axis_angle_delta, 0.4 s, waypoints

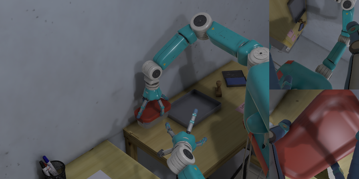R 458 -443 128, 0 0 -100, -63 78 0, 93, tips 0 -56 123, 92 0 112, 0 51 123, -92 0 112. L 375 -45 321, -24 -94 -26, 90 -32 31, 126, tips 0 73 123, 96 0 109, 0 -73 123, -96 0 109. Camera 597 1179 1402, -3 -81 -58, -100 7 -5

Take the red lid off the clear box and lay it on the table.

right position: 0.0 -0.1 2.7; gripper: 7.9; thumb: 0.0 3.3 -0.5; index: -0.5 0.0 0.4; middle: 0.0 -4.6 -1.4; ring: 0.4 0.0 0.3
left position: 0.0 0.0 2.7; thumb: 0.0 0.0 0.0; index: 0.0 0.0 0.0; ring: 0.0 0.0 0.0
